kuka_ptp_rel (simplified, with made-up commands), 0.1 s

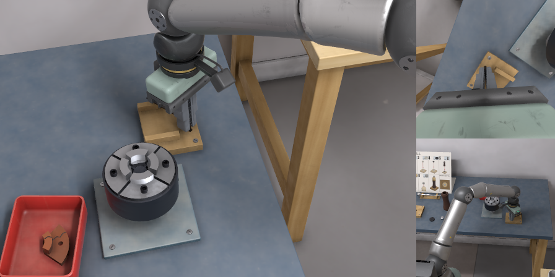R joints 21 47 -30 77 24 65 -1, 509 -384 32, -3 4 -100, 81 59 0, 4. Torso joints 469. Camera 638 256 768, -16 -62 -77, -97 24 1

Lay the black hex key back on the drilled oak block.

GRIP(14.3)
